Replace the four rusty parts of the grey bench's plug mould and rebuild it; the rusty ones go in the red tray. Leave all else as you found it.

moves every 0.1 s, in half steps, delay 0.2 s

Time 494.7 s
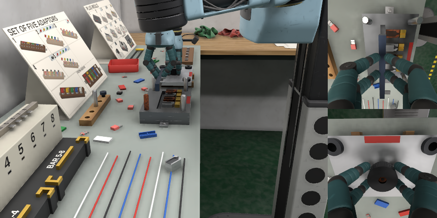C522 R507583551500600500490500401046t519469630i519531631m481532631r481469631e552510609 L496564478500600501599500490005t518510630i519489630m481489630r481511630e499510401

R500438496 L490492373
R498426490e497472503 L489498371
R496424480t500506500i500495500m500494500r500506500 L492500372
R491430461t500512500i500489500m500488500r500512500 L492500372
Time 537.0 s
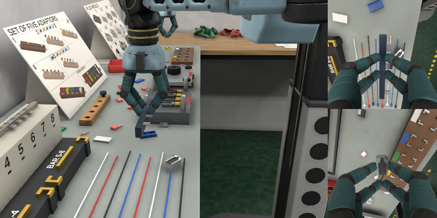C522 R502565647501600500594500533015t518484631i519516631m481507628r481493628e571504613 L489563407500600500599500490005t518511630i519490630m481490630r481511630e549503360

R499494434497454499500t500510496i500483493m500494497r500506497
R501496433497454499500t500511496i500482493m500493497r500507497
R499498434497454499500i500482492m500492496r500508496
R499498434497452499500t500511496i500481492
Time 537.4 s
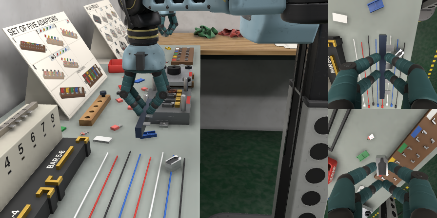C522 R501563636502600500582499558015t518485630i519515631m481506627r481494627e574503614 L489563407500600500599500490005t519511630i519490630m481490630r481511630e549503360

R500498435497454499500
R502498435497454499500i500482492
R502498435500454500500
R502498435500454500500
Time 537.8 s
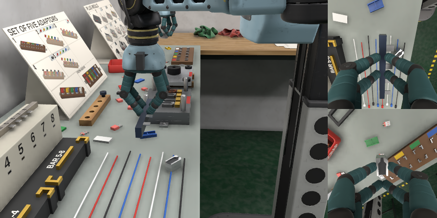C522 R501563625502600500563499578015t518485630i519515631m481506627r481494627e575502614 L489563407500600500599500490005t519511630i519490630m481490630r481511630e549503360

R500498435500454500500
R499498434497454499500
R499498434497452499500
R500498435497452499500
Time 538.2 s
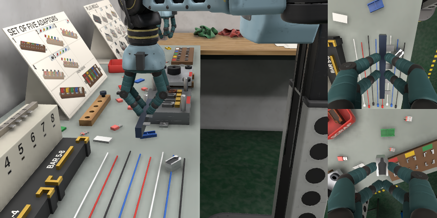C522 R501563614502600501540498592015t518485630i519515631m481506627r481494627e576502614 L489563407500600500599500490005t519511630i519490630m481490630r481511630e549503360

R500498435499454498500
R500498435499454498500
R500500435499454498500
R500500435497454499500
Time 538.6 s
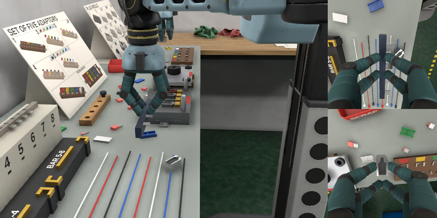C522 R500563603503600501513498599015t518485630i519515631m481506627r481494627e574503614 L489563407500600500599500490005t519511630i519490630m481490630r481511630e549503360

R502500435497454499500
R502498435498454501500
R500498435498454501500
R500498435500454500500
